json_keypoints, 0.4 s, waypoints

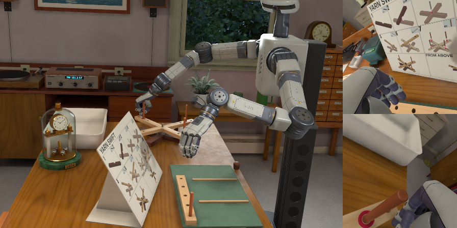R 715 -118 61, -1 0 -100, 99 -16 -1, 0, tips 21 44 81, 17 47 124, 7 44 75, -10 40 66, -23 38 60. L 465 612 168, 2 6 -100, -72 -69 -5, 29, tips 15 -25 124, 21 -69 126, 4 -69 125, -13 -69 121, -27 -71 109. Base. Camera 509 1983 747, 2 -95 -30, -100 -4 5
{"right": {"points": [716.0, -118.0, 181.0, 705.2, -116.2, 61.1, 725.0, -119.5, 60.9], "thumb": [21.0, 44.1, 80.5], "index": [17.3, 47.3, 124.4], "middle": [6.6, 43.9, 74.5], "ring": [-10.2, 40.1, 66.2], "little": [-22.6, 38.4, 59.5]}, "left": {"points": [463.1, 604.7, 287.3, 447.2, 595.1, 166.2, 482.9, 629.1, 168.9], "thumb": [15.2, -24.9, 124.5], "index": [20.8, -69.0, 125.7], "middle": [3.7, -69.4, 125.4], "ring": [-12.6, -69.5, 121.4], "little": [-27.3, -71.5, 109.0]}, "base": [0.0, 0.0, 0.000]}

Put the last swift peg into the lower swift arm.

{"right": {"points": [717.4, -116.5, 181.0, 706.6, -114.8, 61.1, 726.4, -118.0, 60.9], "thumb": [20.5, 43.7, 80.3], "index": [17.2, 47.4, 124.5], "middle": [6.6, 43.9, 74.4], "ring": [-10.2, 40.1, 66.1], "little": [-22.3, 38.2, 60.2]}, "left": {"points": [458.2, 769.3, 276.5, 445.4, 756.8, 155.3, 472.3, 798.0, 158.2], "thumb": [15.3, -24.7, 124.5], "index": [20.8, -69.1, 125.6], "little": [-27.3, -71.6, 109.0]}, "base": [0.0, -0.1, 0.000]}
